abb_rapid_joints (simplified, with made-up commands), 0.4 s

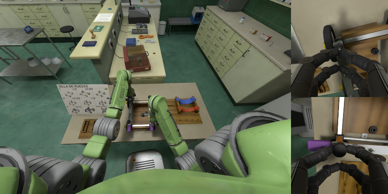R joints -20 -38 56 99 111 158 132, 340 -105 147, 1 0 -100, 100 -1 1, 19, tips 18 -17 145, 18 18 146, -18 5 141, -18 -5 141. L joints -17 4 61 38 134 128 -140, 549 57 151, 1 0 -100, -35 -94 0, 0, tips 19 7 144, 18 -7 144, -18 -7 145, -18 7 144. Torso joints 817. Base. Head -8 56. Camera 103 -10 824, 55 -8 -83, -14 -99 0
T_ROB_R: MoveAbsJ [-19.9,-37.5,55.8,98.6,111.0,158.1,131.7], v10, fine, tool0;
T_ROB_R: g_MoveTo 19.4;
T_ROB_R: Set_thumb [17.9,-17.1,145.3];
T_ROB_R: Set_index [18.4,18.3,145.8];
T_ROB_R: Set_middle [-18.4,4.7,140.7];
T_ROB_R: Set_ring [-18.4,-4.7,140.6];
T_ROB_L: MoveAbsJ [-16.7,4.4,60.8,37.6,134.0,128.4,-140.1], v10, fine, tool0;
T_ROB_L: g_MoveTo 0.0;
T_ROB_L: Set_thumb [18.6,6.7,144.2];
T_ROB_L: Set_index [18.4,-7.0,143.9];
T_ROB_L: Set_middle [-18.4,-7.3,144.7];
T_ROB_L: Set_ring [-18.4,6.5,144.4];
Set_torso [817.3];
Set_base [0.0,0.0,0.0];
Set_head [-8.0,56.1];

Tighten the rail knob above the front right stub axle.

T_ROB_R: MoveAbsJ [-20.3,-36.0,52.1,102.2,106.9,162.8,145.0], v40, fine, tool0;
T_ROB_R: g_MoveTo 4.5;
T_ROB_R: Set_thumb [18.4,15.8,126.7];
T_ROB_R: Set_index [18.4,-28.1,115.5];
T_ROB_R: Set_middle [-18.4,-25.1,120.0];
T_ROB_R: Set_ring [-18.4,25.1,119.9];
T_ROB_L: MoveAbsJ [-16.0,4.1,62.6,34.8,135.3,126.5,-156.7], v30, fine, tool0;
T_ROB_L: g_MoveTo 3.4;
T_ROB_L: Set_thumb [18.6,8.7,145.2];
T_ROB_L: Set_index [18.4,-10.2,146.0];
T_ROB_L: Set_middle [-18.4,-9.5,146.0];
T_ROB_L: Set_ring [-18.4,8.9,145.5];
Set_head [-7.9,56.1];
